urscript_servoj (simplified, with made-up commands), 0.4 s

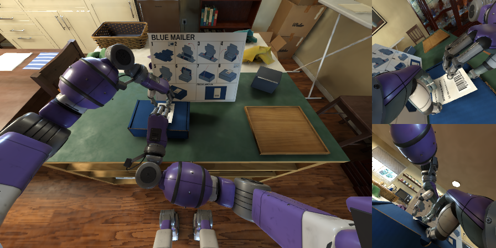R joints 43 3 -78 100 -76 -86 80, 437 95 105, 84 -9 -53, 53 -6 85, 36, tips 14 19 124, 21 70 125, 4 69 126, -13 70 122. L joints 75 34 -47 89 80 -80 -45, 517 105 89, 0 6 -100, -13 99 6, 36, tips 15 -21 124, 21 -72 125, 4 -72 125, -12 -72 122. Torso joints 445. Base. Head 0 57. Camera 149 0 496, 54 0 -84, 0 -100 0
right: servoj([0.7422, 0.0493, -1.3643, 1.7467, -1.3197, -1.5077, 1.3974])
right: rq_move(160)
right: set_thumb([0.014, 0.019, 0.124])
right: set_index([0.021, 0.070, 0.125])
right: set_middle([0.004, 0.069, 0.126])
right: set_ring([-0.013, 0.070, 0.122])
left: servoj([1.3014, 0.5997, -0.8137, 1.5460, 1.3948, -1.3989, -0.7777])
left: rq_move(161)
left: set_thumb([0.015, -0.021, 0.124])
left: set_index([0.021, -0.072, 0.125])
left: set_middle([0.004, -0.072, 0.125])
left: set_ring([-0.012, -0.072, 0.122])
set_torso([0.445])
set_base([0.000, 0.000, 0.0000])
set_head([-0.0003, 0.9991])

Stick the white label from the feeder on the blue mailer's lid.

right: servoj([0.6661, 0.0971, -1.4152, 1.8780, -1.3936, -1.5608, 1.3360])
right: rq_move(163)
right: set_thumb([0.015, 0.021, 0.124])
right: set_ring([-0.013, 0.069, 0.122])
left: servoj([1.3003, 0.5952, -0.8228, 1.5364, 1.3843, -1.3988, -0.7789])
left: rq_move(145)
left: set_thumb([0.015, -0.022, 0.124])
left: set_index([0.021, -0.078, 0.126])
left: set_middle([0.003, -0.076, 0.127])
set_base([0.000, 0.000, -0.0001])
